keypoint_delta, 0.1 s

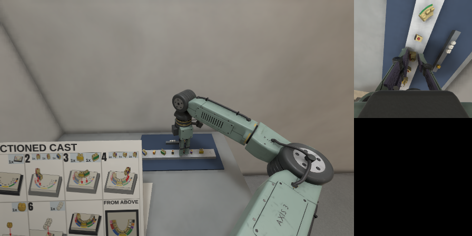R 26 469 464, -1 100 0, -30 0 95, 23. Base. Camera 519, 0 54 84, 100 0 0

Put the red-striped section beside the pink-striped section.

R500507500500500500500500500
